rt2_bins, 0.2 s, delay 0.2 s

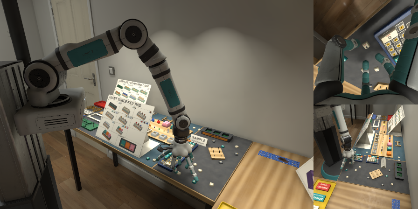R 572 -83 40, 0 0 -100, 85 53 0, 51, tips 0 -33 147, 113 -37 129, 20 27 147, -20 27 147, -111 -36 131. Base. Camera 255 -787 644, 26 90 -34, 96 -29 -2

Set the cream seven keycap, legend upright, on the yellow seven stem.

0 128 128 121 128 128 128 222 128 134 128 128 128 128 125 123 128 131 123 128 128 128 128 128 128 128
